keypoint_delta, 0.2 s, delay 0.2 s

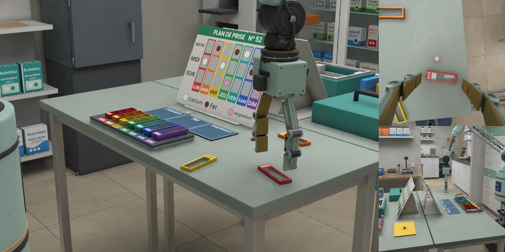R 209 486 1306, -1 100 0, 39 1 -92, 124. Base. Camera 546, 0 30 95, 100 1 0

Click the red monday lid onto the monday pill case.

R501508502500501499500500499 B500500500
